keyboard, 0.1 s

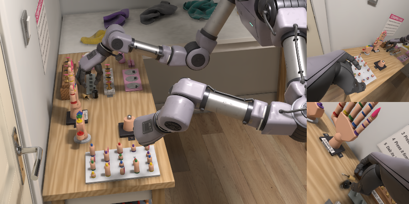R -291 879 1819, -12 98 17, -93 -5 -37, 29, tips 15 25 124, 22 69 126, 5 69 126, -11 40 65, -27 38 60. L -35 767 1259, 20 69 70, 98 -16 -13, 23, tips 15 -20 125, 23 -73 125, 5 -43 74, -11 -40 66, -27 -38 59. Base. Camera 949, -2 47 88, 100 5 0

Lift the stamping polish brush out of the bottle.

R> r9 k2 l1
